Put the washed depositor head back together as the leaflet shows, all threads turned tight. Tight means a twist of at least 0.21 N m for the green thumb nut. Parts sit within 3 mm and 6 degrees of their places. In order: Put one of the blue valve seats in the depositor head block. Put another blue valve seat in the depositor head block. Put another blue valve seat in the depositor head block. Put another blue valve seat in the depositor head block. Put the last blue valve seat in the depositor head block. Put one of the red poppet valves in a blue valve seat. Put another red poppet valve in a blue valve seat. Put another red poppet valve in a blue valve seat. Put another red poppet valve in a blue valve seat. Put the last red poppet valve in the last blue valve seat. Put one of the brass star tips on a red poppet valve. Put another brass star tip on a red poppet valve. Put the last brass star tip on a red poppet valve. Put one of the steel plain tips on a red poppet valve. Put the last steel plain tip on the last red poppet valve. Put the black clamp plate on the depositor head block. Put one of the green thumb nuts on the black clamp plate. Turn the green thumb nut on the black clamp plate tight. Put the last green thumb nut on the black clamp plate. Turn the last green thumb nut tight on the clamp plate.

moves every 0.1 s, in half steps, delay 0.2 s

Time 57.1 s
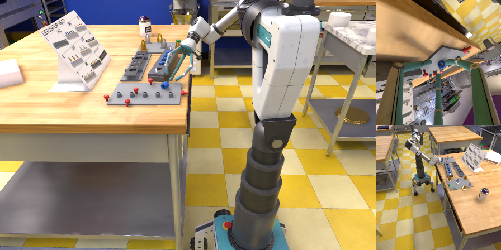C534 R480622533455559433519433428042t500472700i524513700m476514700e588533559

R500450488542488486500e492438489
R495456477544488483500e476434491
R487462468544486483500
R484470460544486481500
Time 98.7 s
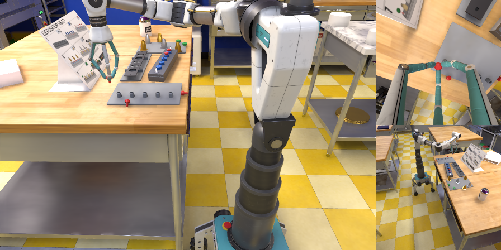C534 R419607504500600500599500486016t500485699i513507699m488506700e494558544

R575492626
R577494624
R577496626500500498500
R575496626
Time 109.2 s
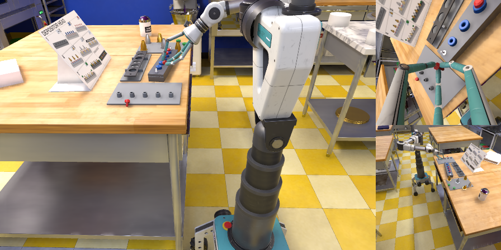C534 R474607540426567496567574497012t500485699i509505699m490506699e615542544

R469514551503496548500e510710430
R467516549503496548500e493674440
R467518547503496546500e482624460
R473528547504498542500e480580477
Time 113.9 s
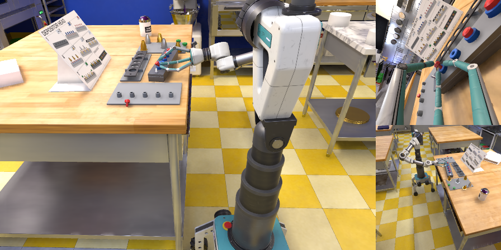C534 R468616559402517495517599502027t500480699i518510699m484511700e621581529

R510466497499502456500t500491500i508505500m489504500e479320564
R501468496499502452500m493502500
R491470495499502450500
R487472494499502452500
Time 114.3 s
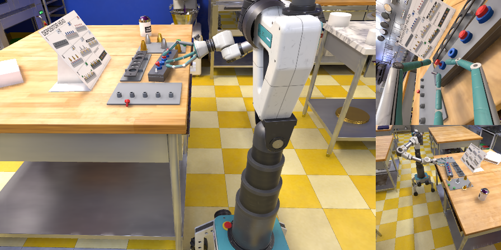C534 R474613560406533496533594501046t500470700i526515700m475515699e623559535

R481476493499502454500
R481480493499502456500
R479484493499504456500
R479486493500504458500
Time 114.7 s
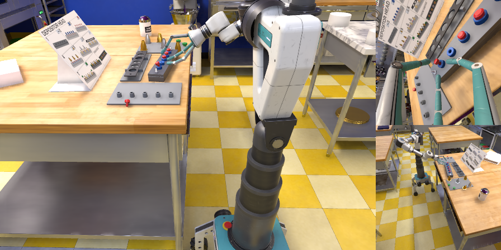C534 R473610560418557496557582500050t500469700i527516700m473516699e612527544

R477488493500504458500e345350491
R477488493500502458500e335362476
R475490494499502456500e325372463
R475490492501504453500e313384449
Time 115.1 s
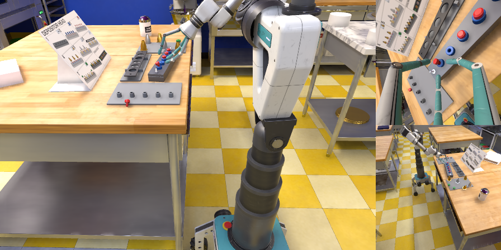C534 R471609560433574497575567498050t500469700i527516700m473516699e590499545

R473490492501504451500e304398434
R471492492501504451500e299416423
R469492493501504451500e309444423
R466494491501504451500e334476442
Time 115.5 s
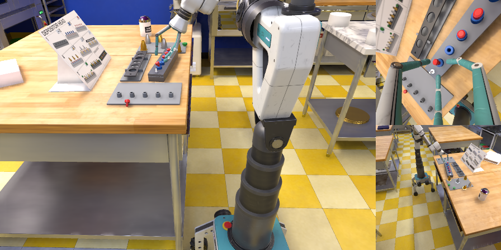C534 R468608559454589498589546496050t500469700i527516700m473516699e562478538

R466496491501504449500e362504466
R473502494501504451500e382524483
R480510499503504455500e396532493
R488512500503504467500e419532498
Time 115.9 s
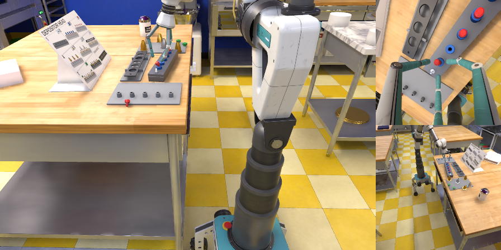C534 R464608558479598499598521495050t500469700i527516700m473516699e534470527

R494508499e450524503
R500502498501502492500e477516505
hold
hold
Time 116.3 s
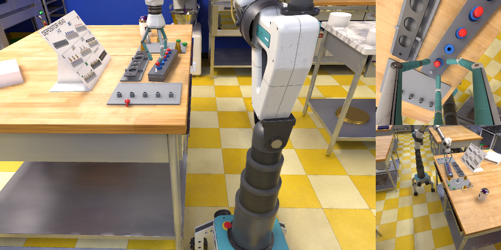C534 R462611558499600500600501493050t500469700i527516700m473516699e521474525

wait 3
R504496497
R506496497
hold
hold
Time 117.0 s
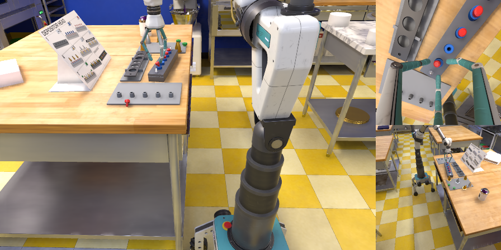C534 R463611558500600500600500492050t500469700i527516700m473516699e520474525

hold
hold
R502510498500510500500e497516519
R502522498500518500500e496524529
R502534498e498532539
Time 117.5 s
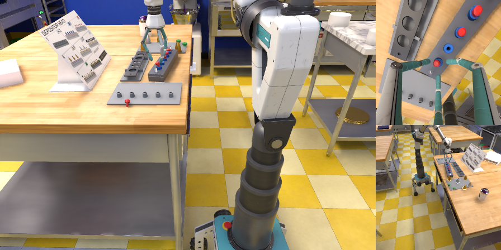C534 R463611558500600500600500492050t500469700i527516700m473516699e520474525

R502534498500510500500e502536542
R502524498
R504512497
hold
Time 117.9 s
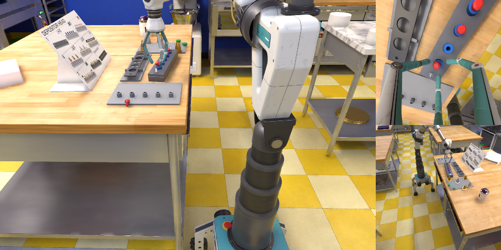C534 R463615558500600500599500485050t500469700i527516700m473516699e520477528

Rt500503500i498498500m502499500
Rt500509500i493496500m507496500
Rt500512500i490494500m510494500
Rt500511500i490494500m510494500
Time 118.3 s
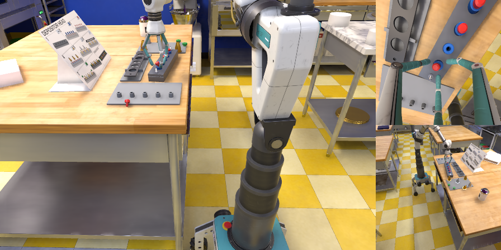C534 R463617558500600500599500484049t500469700i526515700m473515699e521479530

Rt500504499i495497499m504498499
Rt500508498i490495497m509495497
Rt500501500i499500500m501500500
Rt500503499i496498499m504498499
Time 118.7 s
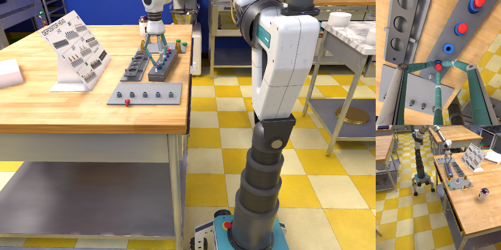C534 R463617558500600500599500484023t500483699i515509699m484509699e521479530

Rt500504499i495497499m505497499
Rt500501499i498499499m502499499
Rt500499500i501500500m499500500
Rt500498500i501501500m499501500
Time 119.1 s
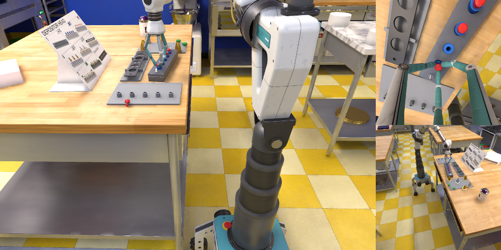C534 R463617558500600500599500484018t500485698i513508699m486508698e521479530

Rt500498500i502501500m498501500
Rt500497500i502502500m498501500
Rt500495500i504502500m496502500
Rt500495501i504502501
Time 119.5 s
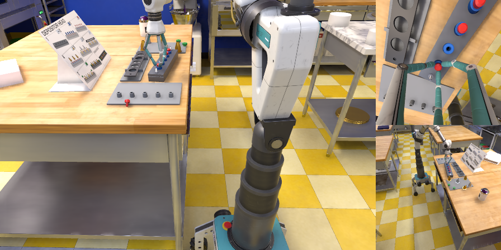C534 R463617558500600500599500484021t500483698i514508699m485509699e521479530

Ri504502501m498501501
Rm499501501
hold
Rm499500500
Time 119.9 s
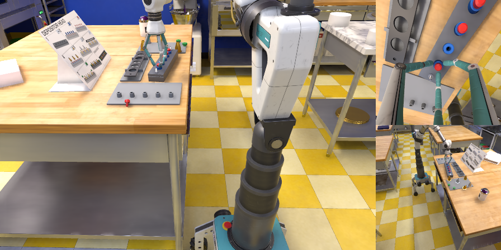C534 R463617558500600500599500484033t500477699i520511700m480512699e521479530

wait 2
R502478498e512504512
R499460494t500502500i498499500m502499500e528498514
R495444481496504501500t500504499i495497499m505498499e541500520
R488440461490508501500t500501500i499499500m502499500e545506528
R475452429484514500500e540522541
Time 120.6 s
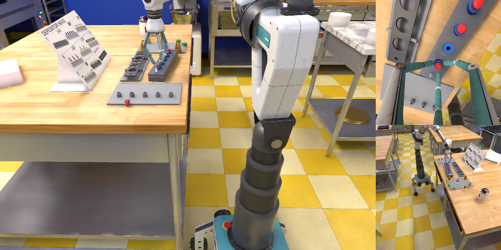C534 R463614558500600500599500484031t500478699i519511700m481511699e523478531

R461466401478518499500e530540552
R454482381472522500500e512550553
R451490374467524499500e492548544
R451496372465526497500
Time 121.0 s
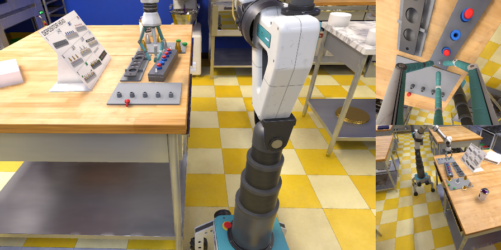C534 R458607547499600491597498477029t500479699i518510700m482510699e529479535

R450500368465526497500
R448502368463526495500
R450506368463526495500
R453514372463526493500
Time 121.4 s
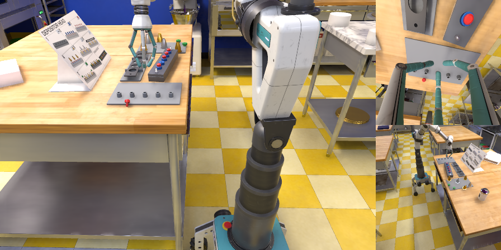C534 R450607526498596474593492464029t500479699i518510700m482510699e527485539

R455526373465524493500
R461544386469522494500
R467558402473520494500
R479562428479516495500
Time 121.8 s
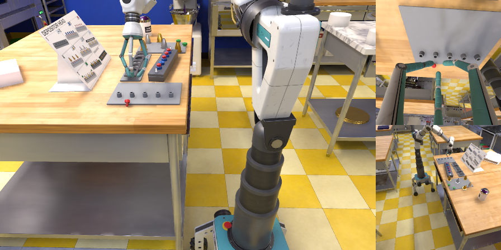C534 R441609504497590456587481455029t500479699i518510700m482510699e520491542

R489556451486510498500
R496538474492506499500
hold
R503504493
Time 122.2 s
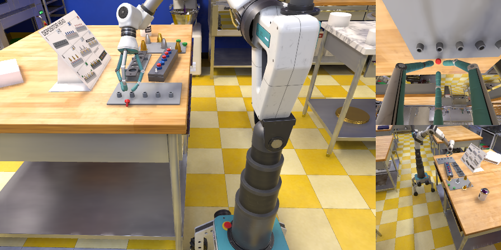C534 R437618493496584447583473451029t500479699i518510700m482510699e512501544

hold
hold
hold
R502512488e490508498
R503528477500502500500
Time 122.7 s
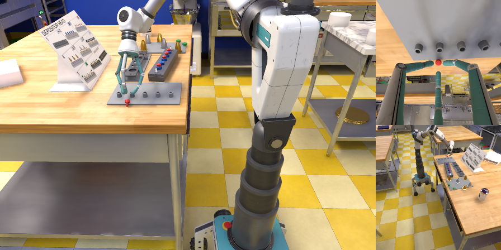C534 R437620492495584446582472450029t500479699i518510700m482510699e511503545

R502540469
R502540471500502500500
R501526480
R502512488
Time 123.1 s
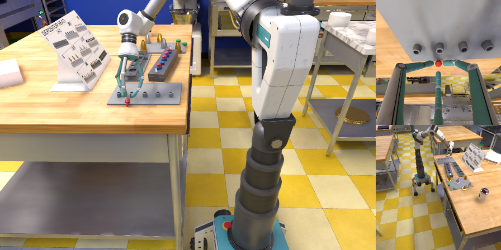C534 R437623489495584446582472450029t500479699i518510700m482510699e509504544

hold
hold
hold
R502502498
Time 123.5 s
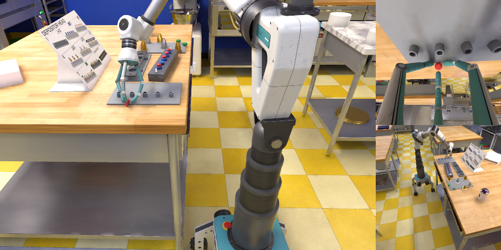C534 R437627487495584446582473449028t500479699i518510700m482510699e507506544

R502504498t500502500i498499500m502499500
Rt500504500i496498500m504498500
Ri496497500
R504502497t500503501i496497500m504498500
Rt500503501i496497500m504498500
Rt500499501i500499500m501500500
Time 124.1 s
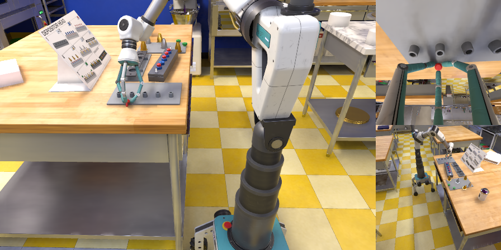C534 R437627487494584446582473449020t500484699i514509699m486508699e507506544

Rt500502499i494496498m506496498
Rt500506497i489492495m511493495
R504498499t500510496i486490494m514491494
R503484508i487491495m513492495
